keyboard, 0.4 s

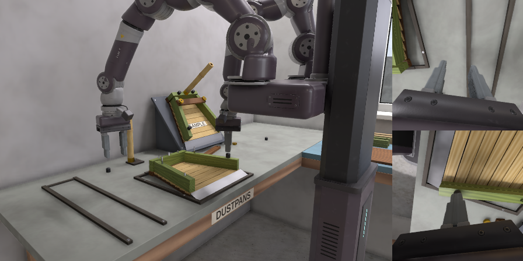R 124 287 1046, 1 100 0, -98 1 18, 0. L -262 248 857, 0 100 1, -82 0 -58, 44. Base. Camera 388, 0 20 98, 100 0 0

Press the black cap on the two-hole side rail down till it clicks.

R> f15
